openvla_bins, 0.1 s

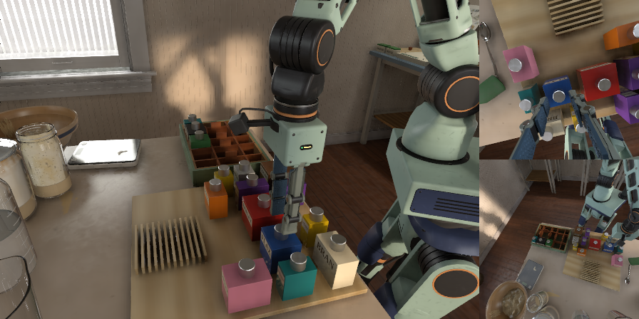R 76 92 571, -2 87 49, -27 -48 84, 41. Base. Camera 480, 2 -87 -49

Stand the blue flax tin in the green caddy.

127 132 131 128 128 128 76 128 128 128
